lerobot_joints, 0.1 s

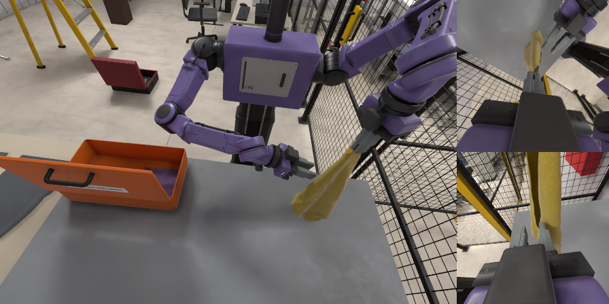R joints 63 21 112 97 -65 -51 -24, 461 162 1121, -6 92 -38, 100 7 0, 26. L joints 158 29 34 89 -1 -106 -3, 493 222 1287, 0 0 -100, -91 -42 0, 2. Torso joints 836. Base. Camera 858 -63 1657, -62 -5 -78, -14 99 4
{"right_j1.pos": 63.1, "right_j2.pos": 20.7, "right_j3.pos": 112.2, "right_j4.pos": 96.5, "right_j5.pos": -65.0, "right_j6.pos": -51.5, "right_j7.pos": -24.3, "right_grip.pos": 28, "left_j1.pos": 158.1, "left_j2.pos": 28.5, "left_j3.pos": 34.1, "left_j4.pos": 88.7, "left_j5.pos": -1.5, "left_j6.pos": -106.0, "left_j7.pos": -2.8, "left_grip.pos": 2, "t1.pos": 835.7, "forward.pos": 0.0, "left.pos": 0.0, "turn_left.pos": 0.0}

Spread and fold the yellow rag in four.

{"right_j1.pos": 62.2, "right_j2.pos": 16.1, "right_j3.pos": 112.3, "right_j4.pos": 93.6, "right_j5.pos": -67.7, "right_j6.pos": -49.5, "right_j7.pos": -24.6, "right_grip.pos": 28, "left_j1.pos": 158.1, "left_j2.pos": 28.5, "left_j3.pos": 34.1, "left_j4.pos": 88.7, "left_j5.pos": -1.4, "left_j6.pos": -106.0, "left_j7.pos": -2.7, "left_grip.pos": 0, "t1.pos": 835.6, "forward.pos": -0.2, "left.pos": 0.0, "turn_left.pos": 0.0}
